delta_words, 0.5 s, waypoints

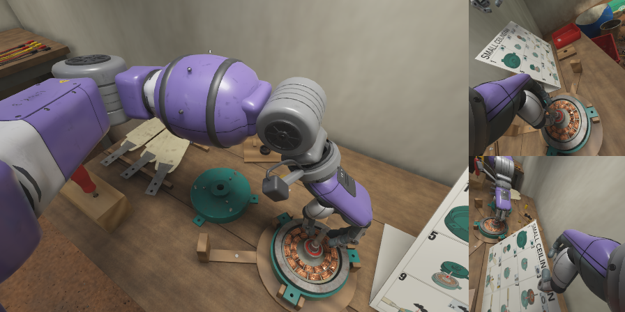R 478 171 55, 0 100 0, -34 0 94, 16, tips 17 25 106, 17 69 108, 6 43 74, -10 40 66. L 146 360 161, -8 100 -2, -95 -7 30, 22, tips 15 -28 124, 23 -65 126, 6 -66 126, -10 -40 66. Base. Head 32 47. Camera 492, 0 73 68, 100 0 0

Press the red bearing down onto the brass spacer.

R right 0 open 1t500500500i500500500m500500500r500500500 L down 42 tipaway 1 tipright 2 close 1t500499500i500500500m500499500r500500500 B500500500
